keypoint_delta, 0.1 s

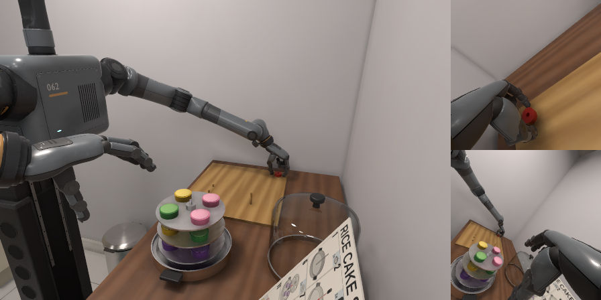R -183 212 391, 35 86 37, 60 -50 62, 96, tips 17 -13 122, 29 106 123, 6 107 125, -18 107 121. L 244 514 1088, 2 100 0, -97 1 24, 23, tips 17 -19 123, 26 -73 125, 6 -44 75, -13 -40 66. Base. Camera 544, 0 35 94, 100 -1 0

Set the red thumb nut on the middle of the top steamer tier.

R500500500 L500500500506500499495500501t500496500i499505500m500500500r500500500 B500500500
